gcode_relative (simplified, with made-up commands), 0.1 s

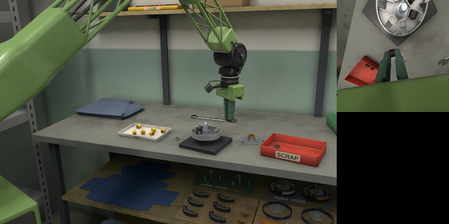R 956 -65 100, -1 0 -100, 37 93 0, 13. Base. Camera -60 -734 511, 69 66 -30, 68 -73 -4

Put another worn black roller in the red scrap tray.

G91 G1 X10.1 Y-20.2 Z-4.5 A0.0 B0.0 C0.0 S0.0
